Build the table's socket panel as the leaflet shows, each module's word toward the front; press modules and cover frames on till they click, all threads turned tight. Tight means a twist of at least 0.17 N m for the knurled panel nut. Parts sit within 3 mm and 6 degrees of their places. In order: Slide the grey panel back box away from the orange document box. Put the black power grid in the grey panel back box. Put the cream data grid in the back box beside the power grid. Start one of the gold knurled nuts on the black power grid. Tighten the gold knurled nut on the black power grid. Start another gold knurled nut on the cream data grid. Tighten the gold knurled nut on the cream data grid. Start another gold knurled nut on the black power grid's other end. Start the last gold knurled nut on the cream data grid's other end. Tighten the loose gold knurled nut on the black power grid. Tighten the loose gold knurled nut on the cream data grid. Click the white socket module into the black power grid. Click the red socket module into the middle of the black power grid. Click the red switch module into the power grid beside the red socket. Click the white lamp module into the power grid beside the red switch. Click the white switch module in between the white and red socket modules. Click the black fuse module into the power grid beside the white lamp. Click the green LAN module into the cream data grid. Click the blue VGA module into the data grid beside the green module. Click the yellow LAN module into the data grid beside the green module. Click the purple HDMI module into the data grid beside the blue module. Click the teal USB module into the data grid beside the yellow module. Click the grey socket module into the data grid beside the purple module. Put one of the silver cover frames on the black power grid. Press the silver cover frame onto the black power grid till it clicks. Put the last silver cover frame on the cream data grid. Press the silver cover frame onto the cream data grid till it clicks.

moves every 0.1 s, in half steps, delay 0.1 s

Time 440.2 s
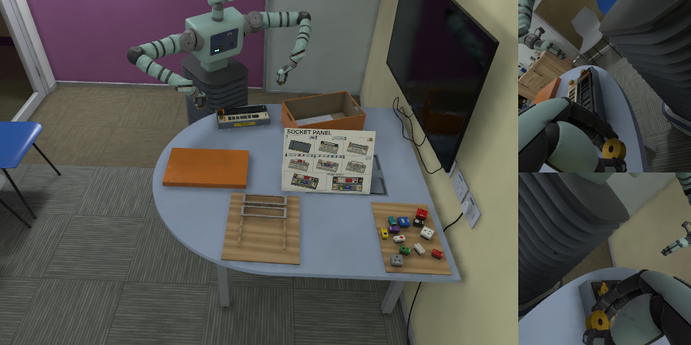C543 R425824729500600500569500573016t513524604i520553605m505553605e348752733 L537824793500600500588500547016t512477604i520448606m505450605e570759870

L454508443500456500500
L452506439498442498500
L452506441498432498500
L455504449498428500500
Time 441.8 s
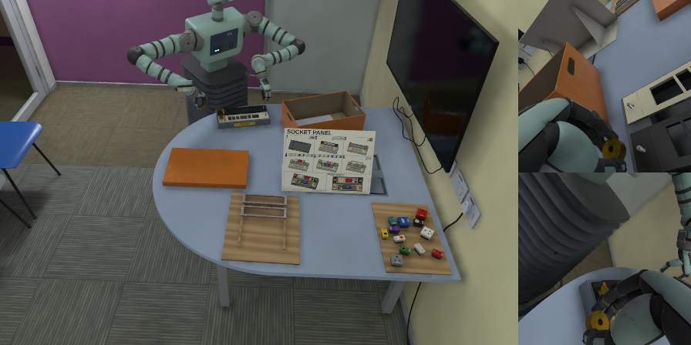C543 R424824728500600500569500573016t513524604i520553605m505553605e348752733 L513831761499600500439499579016t512477604i520448606m505450605e559783824

L493522493498474498500
L498514500500488498500
hold
hold
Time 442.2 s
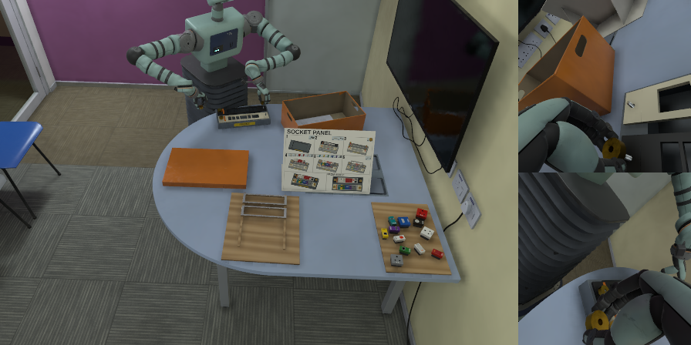C543 R424824728500600500569500573016t513524604i520553605m505553605e348752733 L511836758500600500422500562016t512477604i520448606m505450605e553787817

hold
L502508502
L504520502
L504522504
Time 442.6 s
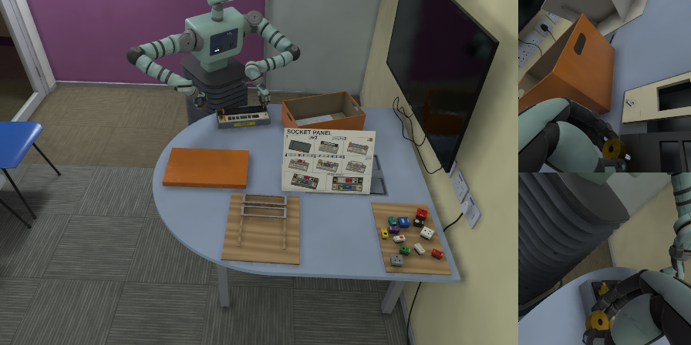C543 R424824728500600500569500573016t513524604i520553605m505553605e348752733 L511838758500600500422500562016t512477604i520448606m505450605e553787817

L502518504500502500500
L500510502500518500500
L500502502500540500500
L500498502500564500500e534474536
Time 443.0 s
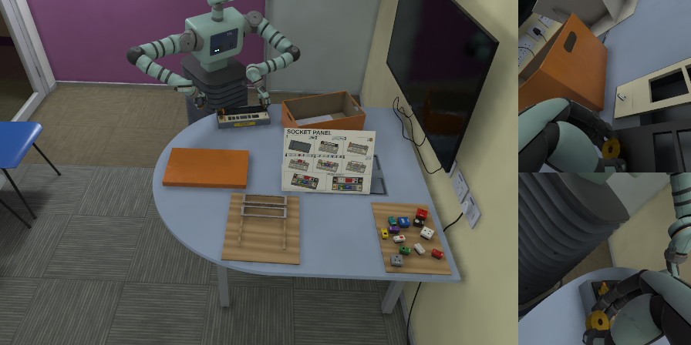C543 R424824728500600500569500573016t513524604i520553605m505553605e348752733 L511841758500600500428500570016t512477604i520448606m505450605e553790819

L500498502500582502500
L500498502500590502500
L498498502500592502500e536450540
L498498502500592502500
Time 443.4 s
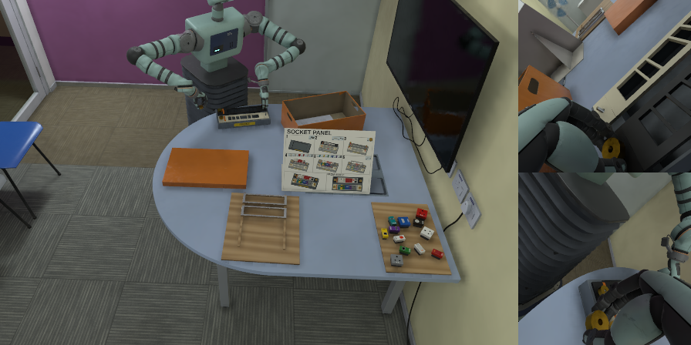C543 R424824728500600500569500573016t513524604i520553605m505553605e348752733 L511841758501600501481499598016t512477604i520448606m505450605e561783828

L498498504500592502500
L497498506500590502500
L495500506502588502500e496406459
L500498504500578502500e487420452
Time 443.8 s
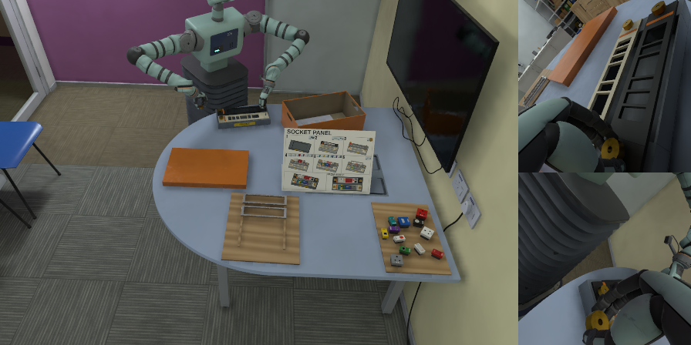C543 R424824728500600500569500573016t513524604i520553605m505553605e348752733 L511841758501600501548499587016t511477604i520448606m505449605e566770830

L502496500500568500500e492490479
L502498502500566500500
L500498504500576502500
L500498504500588502500
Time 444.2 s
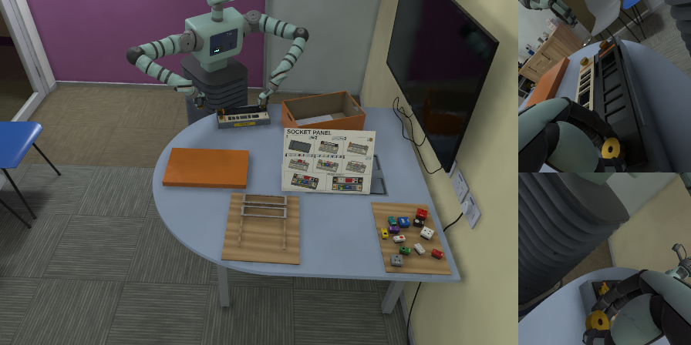C543 R424824728500600500569500573016t513524604i520553605m505553605e348752733 L511841758501600500590499543016t512477604i520448606m505450605e563767824

L500498504502592502500
L500498504502592500500
L500498504500590500500e454510437
L500498504500590500500
